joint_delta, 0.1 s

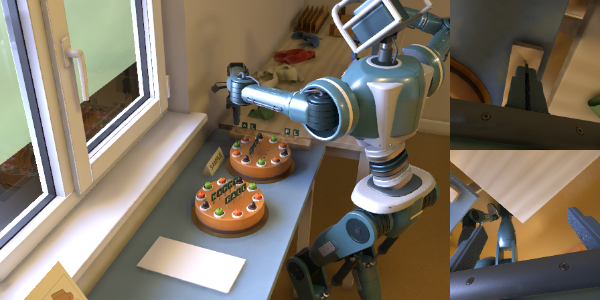R joints 119 75 -94 121 -70 107 -131, 338 -319 304, 0 0 -100, 0 -100 0, 110. L joints 84 10 -98 48 -88 79 -109, 600 90 75, 0 -1 -100, 53 -85 1, 3. Torso joints 377. Base. Camera -860 1300 1070, 67 -53 -51, -62 -78 -1

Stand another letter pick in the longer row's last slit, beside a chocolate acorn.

L529512509526509528544497 B500500500
